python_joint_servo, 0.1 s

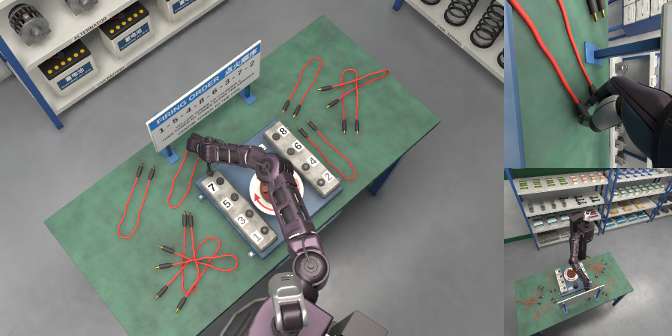R joints 84 44 -123 57 66 -30 11, 622 -403 14, 1 -52 -85, 94 29 -17, 2, tips 12 29 104, 13 52 105, 5 37 56, -8 33 50, -18 33 45. Torso joints 653. Base. Camera 54 156 1744, 20 -32 -93, -83 -56 1
arm.servo_j([1.468, 0.765, -2.140, 1.000, 1.155, -0.518, 0.198])
arm.gripper.move(0.002)
arm.move_thumb(0.012, 0.029, 0.104)
arm.move_index(0.013, 0.052, 0.105)
arm.move_middle(0.005, 0.037, 0.056)
arm.move_ring(-0.008, 0.033, 0.050)
arm.move_little(-0.018, 0.033, 0.045)
torso.move(0.653)
base.move(0.000, 0.000, 0.000)

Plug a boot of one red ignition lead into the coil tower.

arm.servo_j([1.508, 0.888, -2.095, 1.226, 0.926, -0.625, 0.342])
arm.gripper.move(0.000)
arm.move_thumb(0.015, 0.050, 0.096)
arm.move_index(0.017, 0.032, 0.096)
arm.move_middle(0.005, 0.037, 0.054)
arm.move_ring(-0.008, 0.033, 0.049)
arm.move_little(-0.017, 0.033, 0.044)
